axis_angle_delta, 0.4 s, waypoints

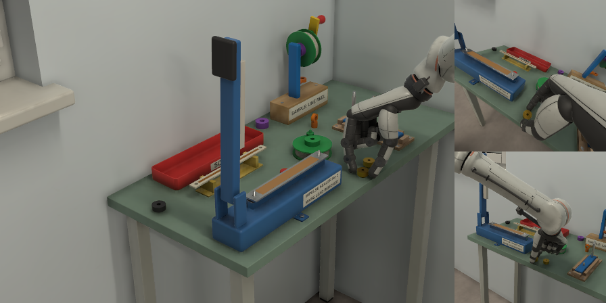R 405 -410 22, 4 34 -94, 99 -12 0, 14, tips 22 41 177, 22 89 179, 10 64 89, -14 60 80, -31 60 72. Camera 23 1018 831, 40 -79 -46, -90 -43 -4

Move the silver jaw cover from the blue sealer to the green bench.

position: 0.0 0.0 5.4; rotation: -0.99 0.11 -0.01 9.9; gripper: 1.9; thumb: 0.0 -0.3 0.0; index: -0.1 0.6 0.0; middle: -0.1 -0.2 1.0; ring: 0.0 -0.3 1.2; little: 0.0 -0.3 0.9
